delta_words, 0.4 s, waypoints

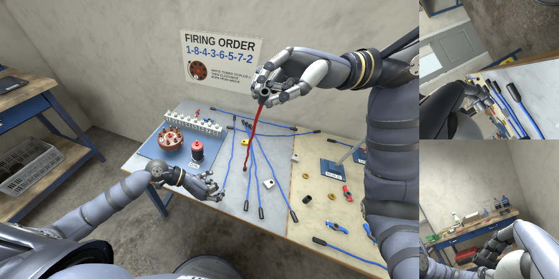R 95 150 237, -76 41 -51, -64 -29 71, 11, tips 15 34 124, 23 60 125, 6 60 125, -10 44 56, -22 42 51. L 21 558 286, 75 39 53, -47 -24 85, 64, tips 15 -7 125, 23 -86 125, 6 -86 125, -10 -40 66, -21 -39 60. Base. Camera 638, 0 74 67, 100 0 0

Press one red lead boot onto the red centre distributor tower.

R left 6 down 7 near 22 tipaway 0 close 11t503521492i498488496m499490495r500499500l500500500 L right 14 down 14 away 8 tipaway 0 close 1t500500500i500500500m500500500r500500500l500500500
